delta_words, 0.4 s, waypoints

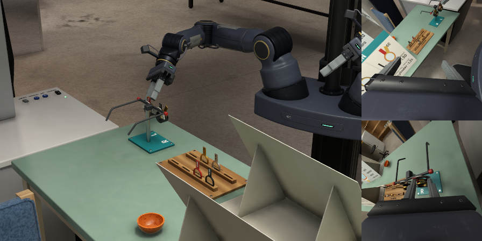R -105 749 1832, -35 61 -71, -52 50 69, 30. L 404 568 1576, -76 66 0, 28 32 91, 110. Camera 1686, 0 41 91, 100 1 0

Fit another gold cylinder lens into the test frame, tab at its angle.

R right 30 up 30 away 40 tipaway 1 L right 1 near 1 tipaway 0
